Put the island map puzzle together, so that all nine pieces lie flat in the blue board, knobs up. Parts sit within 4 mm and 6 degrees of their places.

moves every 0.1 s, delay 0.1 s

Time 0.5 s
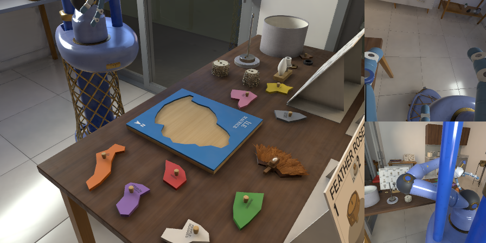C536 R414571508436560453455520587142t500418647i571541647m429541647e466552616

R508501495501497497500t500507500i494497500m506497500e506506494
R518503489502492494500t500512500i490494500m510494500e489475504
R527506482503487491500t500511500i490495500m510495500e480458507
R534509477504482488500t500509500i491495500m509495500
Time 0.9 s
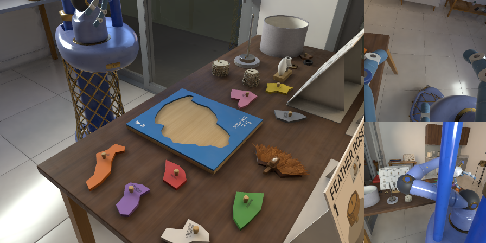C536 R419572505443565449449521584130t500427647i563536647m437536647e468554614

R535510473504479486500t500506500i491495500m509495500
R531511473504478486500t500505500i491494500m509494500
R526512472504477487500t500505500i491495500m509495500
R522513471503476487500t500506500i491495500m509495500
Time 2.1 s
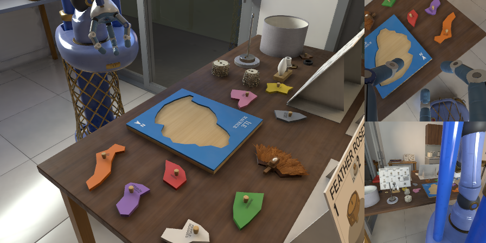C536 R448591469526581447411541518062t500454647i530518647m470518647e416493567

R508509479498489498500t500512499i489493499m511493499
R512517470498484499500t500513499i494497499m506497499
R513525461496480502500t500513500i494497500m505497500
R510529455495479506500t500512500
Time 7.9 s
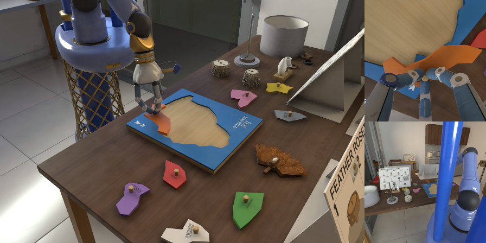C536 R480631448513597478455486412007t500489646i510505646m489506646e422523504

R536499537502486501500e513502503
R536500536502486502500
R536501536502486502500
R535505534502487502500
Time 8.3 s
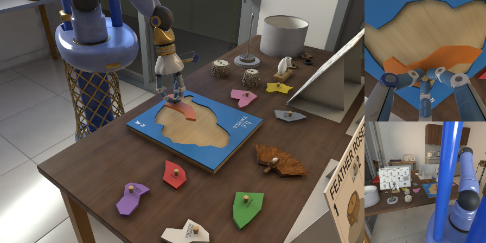C536 R496631463515597483475487404007t500489646i510505646m489506646e428523507

R531510531502488501500
R519513519501493501500
R507512508500497500500
R501507501
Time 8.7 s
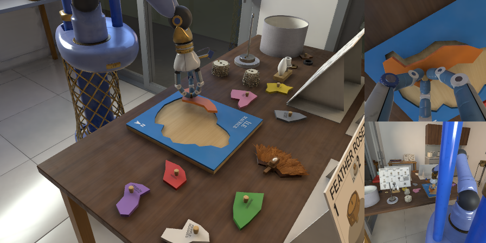C536 R508635476514598488491489401007t500489646i510506646m489506646e437527508

hold
hold
Ri487495493m513490491
hold
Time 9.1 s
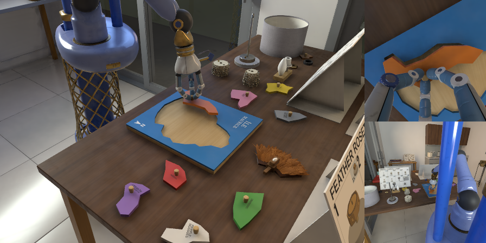C536 R509637476515598488492489401007t500489646i510506646m489506646e438528508

R499501501501500502500
R499503502501499503500
R500506502500499502500
R500507500
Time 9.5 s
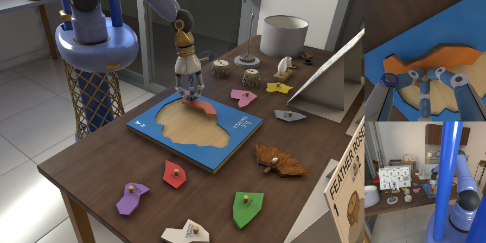C536 R508638477513599489493490401007t500489646i510506646m489506646e438528507

R499506500
R499503500
R500503500
R500503500
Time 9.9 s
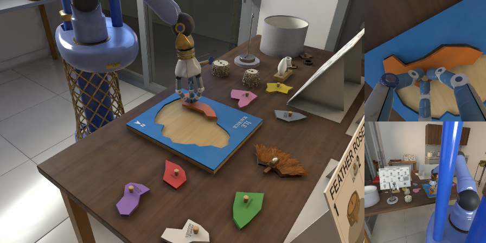C536 R508640477512599488493489401007t500489646i510506646m489506646e439529507

R500503500
R500503500e499503497
R500502501
R501502501
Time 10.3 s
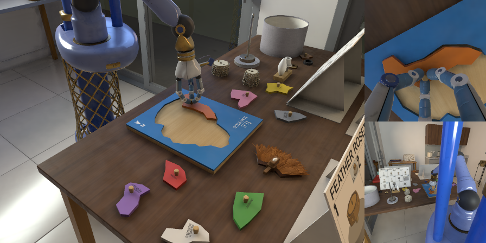C536 R508642477512599488493489401007t500489646i509506646m489506646e440531506

hold
R501501501t499511494i488494493m515491491
R501500501500501500500
hold
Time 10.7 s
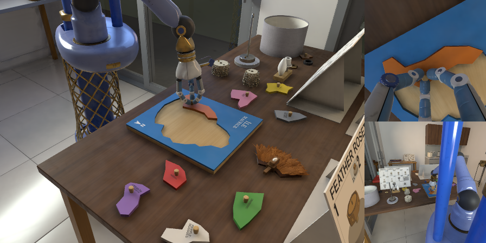C536 R509642477512599488493489401007t500489646i510506646m489506646e440531506

R500500500
hold
Rt499508496i491496495m511493494
Rt500503499i497498499m504497498
R500499500t500499500i501500500m499500500
Rt500499500i501501500m499501500
R500499500t500498500i501501500m499501500
Rt500498500i502501500m498501500
R500499500t500494500i504503500m496502500
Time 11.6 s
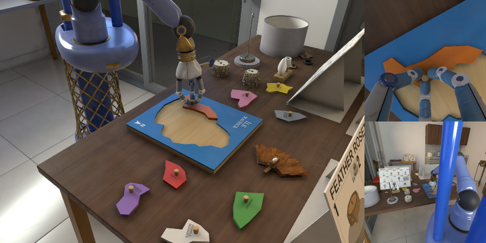C536 R509642477512599488492489401012t500487646i512507646m487508647e440531506

Ri505503500m496502500
hold
R500499500t500498500
R500494500
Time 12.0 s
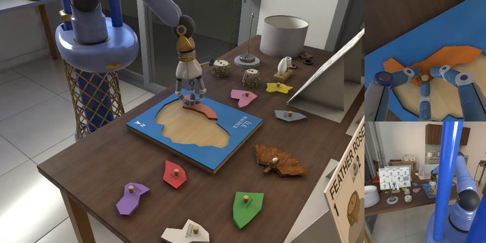C536 R509642477512599488492489401022t500481646i516510646m483510647e440531506

R501488501t500499500
R505482502501498498500
R512479505502497494500
R525484510503496489500
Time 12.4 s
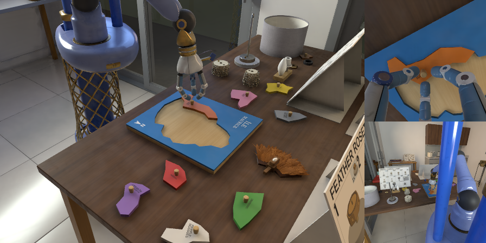C536 R511636478515598489494490401023t500480646i517510646m483510647e439529507

R538492515504494486500
R545498517504494486500
R546500518503495488500e512519493
R547500519501496492500
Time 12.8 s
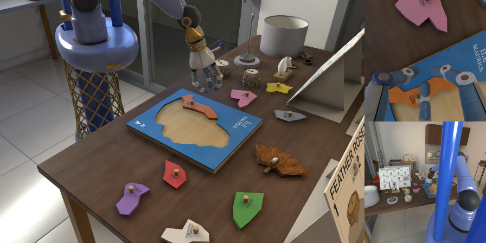C536 R527633484533594496500496400023t500480646i517510646m483510647e439531506

R548500519498496494500
R548501520495496497500
R546503520492497499500
R544508519490498500500
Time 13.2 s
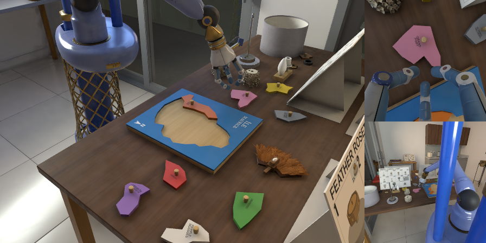C536 R548633492538592495506492400023t500480646i517510646m483510647e450538509

R539514517489499501500
R525515511491499501500
R512513506e513511509
R503508501e504506501
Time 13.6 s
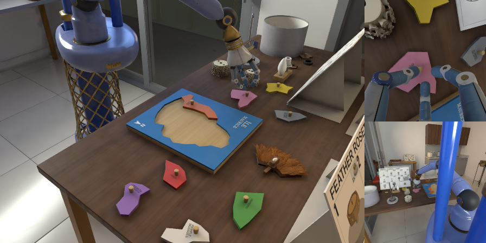C536 R561638498537592485508481402023t500480646i517510646m483510647e465545520

R501503500499500499500e501502500
hold
hold
hold
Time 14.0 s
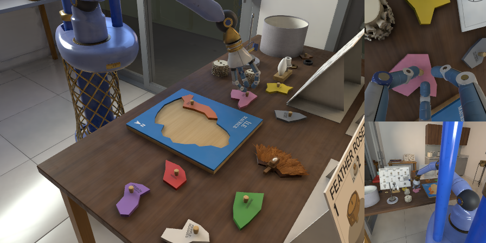C536 R562640498538591483508479403023t500480646i517510646m483510647e466547520

hold
R499503500
R499507501500499500500
R500511501
R500513500t500502500i498499500m503499500
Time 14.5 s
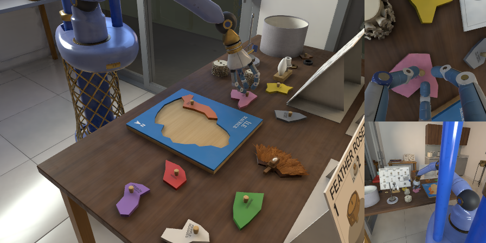C536 R562642498538591484509479403023t500480646i517510646m483510647e466547520

R500511500t500504500i496498500m504497500
R500508500t500504500m504497500
R500504500t500504500i496498500m505497500
R500502500t500504500i496497500m505497500
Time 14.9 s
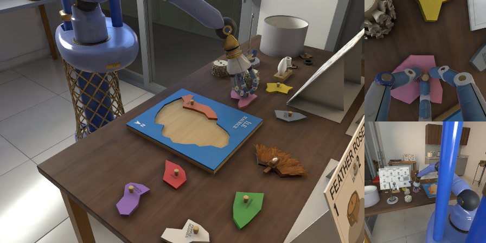C536 R562646498538591484509479403016t500484646i514508646m486507647e467550520

R500502500t500504500m503499500
Rt500504500i500499500m500500499
Rt500501499i497498498m503498498
R500501500t500505497i491495495m509494495
R500498499t500508495i485492491m515490491
